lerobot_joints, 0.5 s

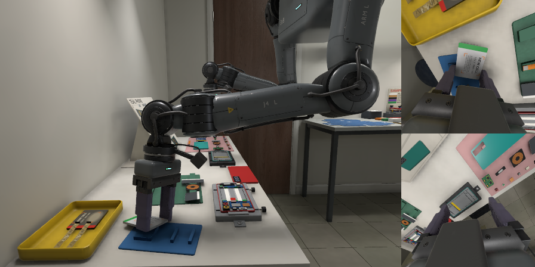R joints -15 7 -6 127 13 -112 25, 329 -250 163, 0 0 -100, -50 -87 1, 94. L joints 5 11 -2 84 -9 -82 -19, 477 330 21, 10 16 -98, -50 -85 -19, 59. Torso joints 559. Base. Camera 377 775 273, 0 -99 -17, -100 0 -3
{"right_j1.pos": -14.5, "right_j2.pos": 7.0, "right_j3.pos": -5.6, "right_j4.pos": 126.7, "right_j5.pos": 13.4, "right_j6.pos": -112.2, "right_j7.pos": 24.8, "right_grip.pos": 100, "left_j1.pos": 4.6, "left_j2.pos": 10.7, "left_j3.pos": -2.2, "left_j4.pos": 83.7, "left_j5.pos": -9.2, "left_j6.pos": -82.4, "left_j7.pos": -19.5, "left_grip.pos": 63, "t1.pos": 558.9, "forward.pos": 0.0, "left.pos": 0.0, "turn_left.pos": 0.0}

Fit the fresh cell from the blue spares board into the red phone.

{"right_j1.pos": -14.5, "right_j2.pos": 7.0, "right_j3.pos": -5.6, "right_j4.pos": 126.7, "right_j5.pos": 13.4, "right_j6.pos": -112.2, "right_j7.pos": 24.8, "right_grip.pos": 100, "left_j1.pos": 4.0, "left_j2.pos": 10.4, "left_j3.pos": -1.6, "left_j4.pos": 86.8, "left_j5.pos": -9.0, "left_j6.pos": -85.3, "left_j7.pos": -18.9, "left_grip.pos": 58, "t1.pos": 559.0, "forward.pos": 0.0, "left.pos": 0.0, "turn_left.pos": 0.0}
